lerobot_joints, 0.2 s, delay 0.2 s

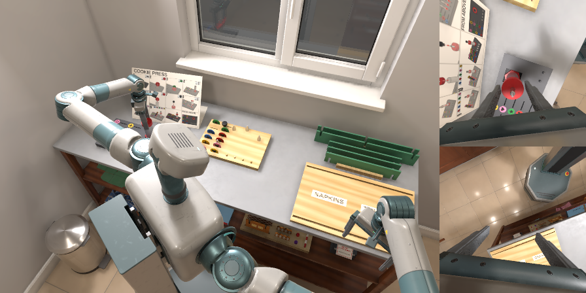R joints 106 71 -93 122 -79 98 -129, 469 -392 333, 0 0 -100, 0 100 0, 128. L joints 82 110 -101 98 -90 72 -44, 261 751 143, -1 0 -100, -54 -84 1, 67. Torso joints 722. Base. Camera -101 -451 1330, 36 53 -77, 80 -60 -4
{"right_j1.pos": 105.6, "right_j2.pos": 70.9, "right_j3.pos": -92.6, "right_j4.pos": 121.7, "right_j5.pos": -79.2, "right_j6.pos": 97.6, "right_j7.pos": -128.6, "right_grip.pos": 100, "left_j1.pos": 81.9, "left_j2.pos": 110.0, "left_j3.pos": -100.5, "left_j4.pos": 98.4, "left_j5.pos": -89.8, "left_j6.pos": 72.0, "left_j7.pos": -44.4, "left_grip.pos": 53, "t1.pos": 722.3, "forward.pos": 0.0, "left.pos": 0.0, "turn_left.pos": 0.0}

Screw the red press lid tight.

{"right_j1.pos": 105.6, "right_j2.pos": 70.9, "right_j3.pos": -92.6, "right_j4.pos": 121.7, "right_j5.pos": -79.2, "right_j6.pos": 97.6, "right_j7.pos": -128.6, "right_grip.pos": 100, "left_j1.pos": 81.9, "left_j2.pos": 110.1, "left_j3.pos": -100.5, "left_j4.pos": 98.5, "left_j5.pos": -89.9, "left_j6.pos": 71.7, "left_j7.pos": -45.3, "left_grip.pos": 40, "t1.pos": 722.3, "forward.pos": -0.1, "left.pos": 0.1, "turn_left.pos": 0.0}
